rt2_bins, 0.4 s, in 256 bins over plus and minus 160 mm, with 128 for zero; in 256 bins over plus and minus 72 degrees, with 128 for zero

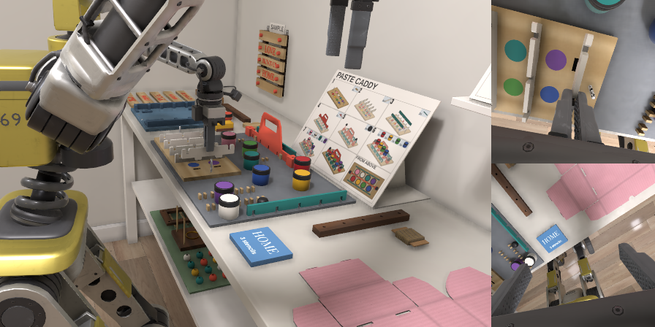R 419 -200 408, 0 0 -100, -19 -98 0, 110. L 310 313 84, 1 -1 -100, 19 -98 1, 5. Base. Camera 131 -798 487, 23 90 -37, 97 -23 6

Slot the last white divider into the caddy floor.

0 128 128 128 128 128 128 0 126 129 113 128 128 128 254 128 128 128
